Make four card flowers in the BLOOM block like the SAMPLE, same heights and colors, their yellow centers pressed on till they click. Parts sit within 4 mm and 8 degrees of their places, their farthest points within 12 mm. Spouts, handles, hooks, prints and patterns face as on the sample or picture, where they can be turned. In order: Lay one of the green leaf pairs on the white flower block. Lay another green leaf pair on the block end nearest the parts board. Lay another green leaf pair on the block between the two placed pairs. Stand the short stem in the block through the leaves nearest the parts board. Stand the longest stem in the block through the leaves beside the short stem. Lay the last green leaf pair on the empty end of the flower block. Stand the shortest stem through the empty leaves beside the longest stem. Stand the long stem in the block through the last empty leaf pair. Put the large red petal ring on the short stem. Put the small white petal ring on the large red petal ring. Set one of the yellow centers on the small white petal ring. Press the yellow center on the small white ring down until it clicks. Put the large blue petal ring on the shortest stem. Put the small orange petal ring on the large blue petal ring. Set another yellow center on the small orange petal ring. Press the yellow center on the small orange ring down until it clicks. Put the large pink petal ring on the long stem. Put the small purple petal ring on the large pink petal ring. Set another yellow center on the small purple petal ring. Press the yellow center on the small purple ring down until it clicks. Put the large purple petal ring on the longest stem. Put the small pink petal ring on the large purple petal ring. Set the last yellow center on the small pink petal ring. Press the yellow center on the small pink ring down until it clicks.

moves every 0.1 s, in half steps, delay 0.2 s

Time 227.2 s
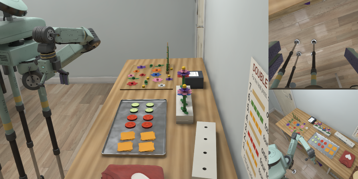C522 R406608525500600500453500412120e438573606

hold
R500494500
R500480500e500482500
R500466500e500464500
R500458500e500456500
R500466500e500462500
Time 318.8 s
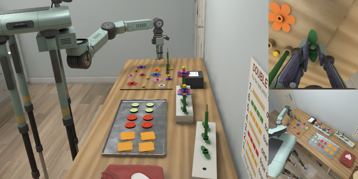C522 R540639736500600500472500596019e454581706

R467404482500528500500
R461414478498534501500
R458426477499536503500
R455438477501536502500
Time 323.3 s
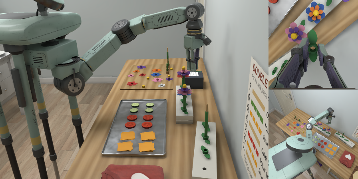C522 R563599542500600500580500560019e485561579

B503491482
B503491482
B502491482
B502491482
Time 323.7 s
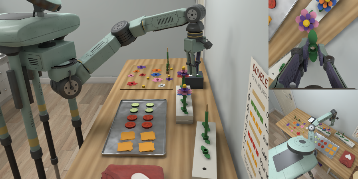C522 R561599530500600500583500556019e485561572

B502491483
B502491483
B502491484
B502492485
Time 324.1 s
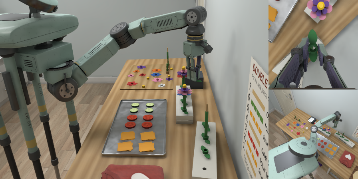C522 R558599516500600500585500552019e484561562

B502493486
B502494487
B502494488
B502494489
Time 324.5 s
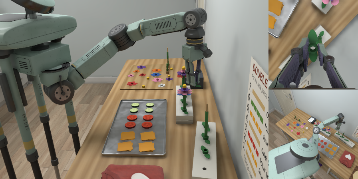C522 R555599503500600500588500548019e483561553

B501495491
B501496493
B501497494
B501498496
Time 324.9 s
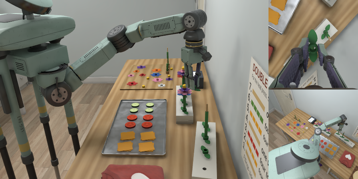C522 R552599494500600500589500545019e482561546

hold
hold
B500500499
hold
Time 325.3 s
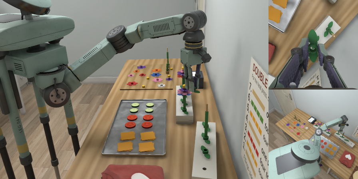C522 R552599492500600500590500544019e482561544

B500499498
B500498497
B501498496
B501498495
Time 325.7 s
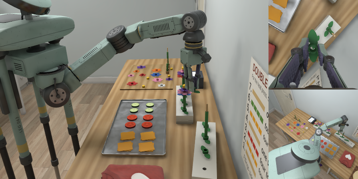C522 R551599491500600500590500544019e482561544

B501497495
B500497495
B501497494
B501497493
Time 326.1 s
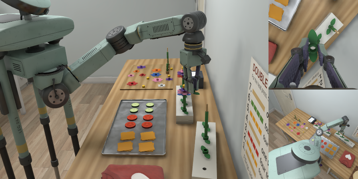C522 R550599487500600500591500542019e481561540

B501496492
B501496492
B501496492
B501496492
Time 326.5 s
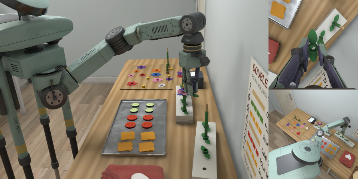C522 R548599482500600500591500540019e480561536

B501495492
B501495491
B501495491
B502496491
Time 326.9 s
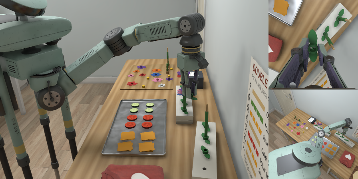C522 R546599476500600500592500538019e480561533

B502496491
B501496491
B501495492
B501495492
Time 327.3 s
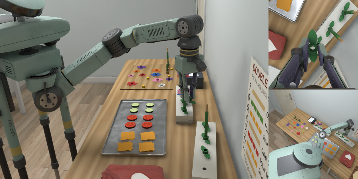C522 R543599469500600500593500536019e478561528

B501496492
B501496492
B501496492
B501496493
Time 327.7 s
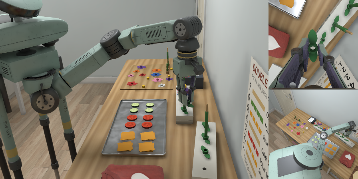C522 R540599462500600500594500533019e477561522

B501497493
B501497494
B501497494
B501498495
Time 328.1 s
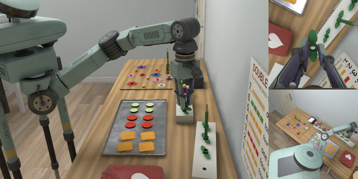C522 R537599457500600500595500531019e476561518

B500498496
B500498497
hold
B501499498
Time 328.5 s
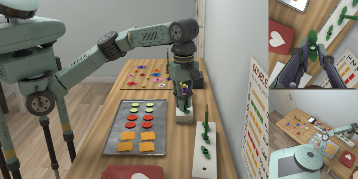C522 R536599454500600500595500530019e475561517

hold
hold
hold
hold
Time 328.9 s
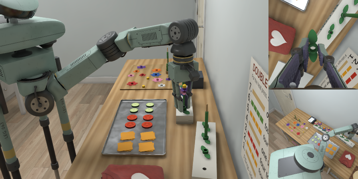C522 R535599453500600500596500530019e475561515

R511524492500508500500
R522552481500518500500
R530580475500524500500
R531594474500526500500
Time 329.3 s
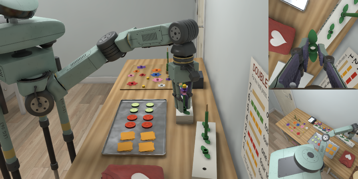C522 R536601452500600500596500527019e475562515

R525602479500524500500
R518604483499518498500
R513604491499510498500
R509596495
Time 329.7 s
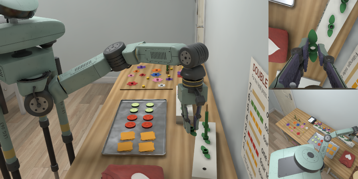C522 R542620447499600500600501510019e481573511

R504576498
R500554500
R500528500
hold
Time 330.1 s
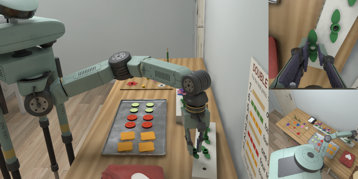C522 R544641446500600500600500505019e484583513

hold
hold
R516500471500502500500
R529502445
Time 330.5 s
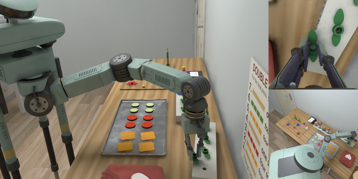C522 R544644446500600500600500505019e484584513

R530514438
R524522453501502497500
R513516474
hold
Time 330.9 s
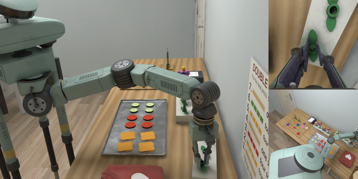C522 R550646435499600501600500504019e486587499

hold
R500500500500500500513
hold
R500500500
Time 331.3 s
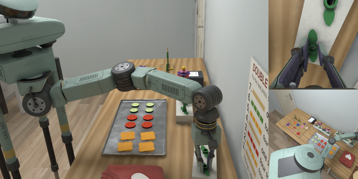C522 R550647434500600500600500504019e487588498

hold
hold
hold
hold
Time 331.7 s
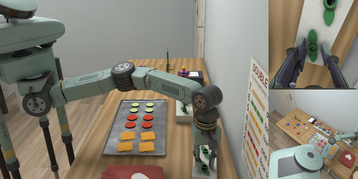C522 R550647434500600500600500504032e487588498

hold
R500470500
R500438500498500501493
R500410500
R498400501500500500500
R496392505502502499500
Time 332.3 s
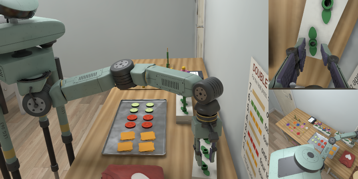C522 R550636434500600499600500504027e486583496

R490396510500506500500
R483396519500514500500
R477406524501520502500
R476430527501520502500
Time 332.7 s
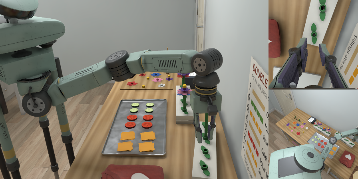C522 R549616435500600499600500500025e483575494

R480458522500516500500
R487480514500510500500
hold
R500500500
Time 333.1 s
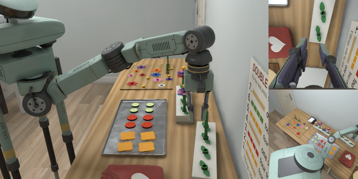C522 R544602440500600500599500487025e480567499

hold
hold
B499502505
B498506514
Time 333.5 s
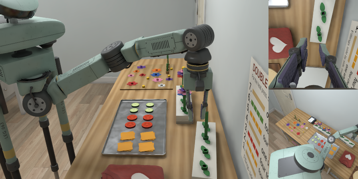C522 R544602440500600500599500486025e480567499

B496510525
B493514534
B491519543
B490522552
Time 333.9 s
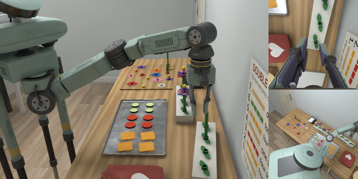C522 R550602453500600500600500491025e482567505

B488525559
B487527565
B486529570
B484531576
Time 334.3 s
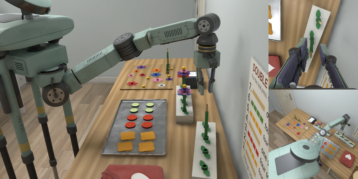C522 R565602494500600500600500507025e489567533

B484532577
B484532578
B484532578
B484531577
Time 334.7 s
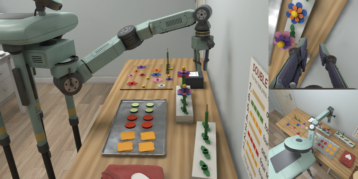C522 R574602564500600500595500533025e491567587

B484531576
B485529571
B486528566
B488525560
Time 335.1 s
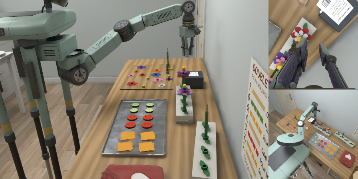C522 R569602619500600500586500551025e484567619

B490521552
B492518545
B494514535
B495511526
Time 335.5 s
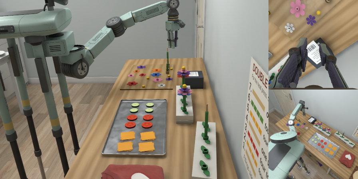C522 R554602668500600499575500566025e468567658

B497507515
hold
hold
R501504502 B500500500
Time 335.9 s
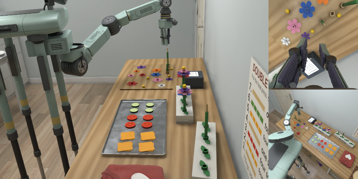C522 R548602681500600499572500570025e463567667

R502516517500498500500
R504534532
R509556541500496500500
R511572544500494500500
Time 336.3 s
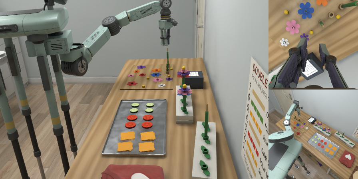C522 R548604684500600500571500570025e463568667

R507578537
R504576528
R503560514502498499500
R501544506
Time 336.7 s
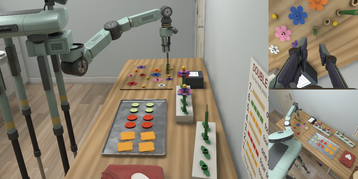C522 R550621692500600499569501572025e464577671

R501522502500500500500
hold
hold
hold
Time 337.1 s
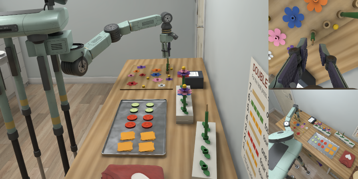C522 R550627693500600500569500573025e463580672

R500522500
R500544500
R498560501
R497562499
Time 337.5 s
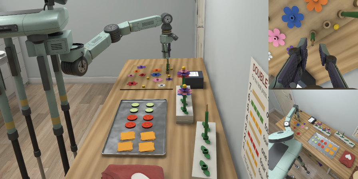C522 R550632693500600500569500573025e463582673

R499552498
R500540500
R500522500
hold
